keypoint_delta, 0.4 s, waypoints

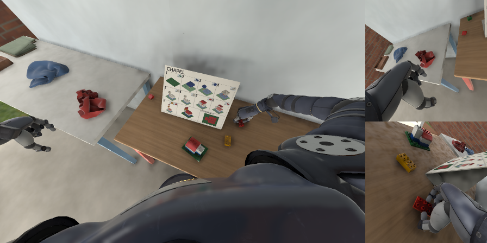R 371 691 391, 0 100 0, -100 0 -4, 17, tips 17 23 107, 18 65 108, 7 44 64, -10 41 57, -21 40 52. L -455 387 157, -1 100 0, 29 0 -96, 40, tips 15 -9 124, 15 -84 126, 6 -43 74, -10 -40 66, -21 -39 59. Base. Head -17 60. Camera 706, 0 87 50, 100 0 0

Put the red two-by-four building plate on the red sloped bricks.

R493435455483501499513500496t500502498i501494498m500501498r499501499l500501499 L500500500501500495498500504t500500500i500500500m500500500r500500500l500500499 B500500500 E501500
